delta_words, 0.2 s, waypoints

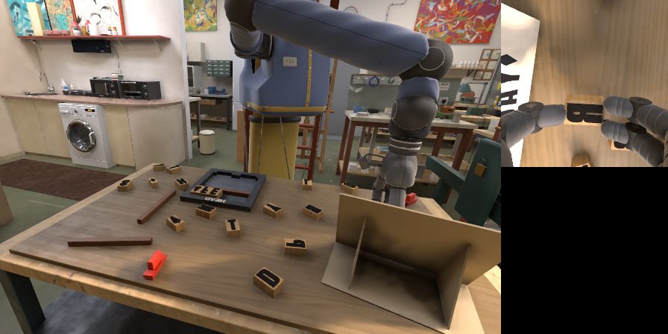R 341 325 505, 0 100 -1, 33 1 94, 39, tips 0 -32 159, 15 30 160, -15 30 160. Base. Camera 1266, 1 36 93, 100 -3 0

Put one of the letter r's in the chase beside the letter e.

R left 56 up 9 away 22 tipaway 1 ccw 1 close 15t500509496i500493497m500493497 B500500500
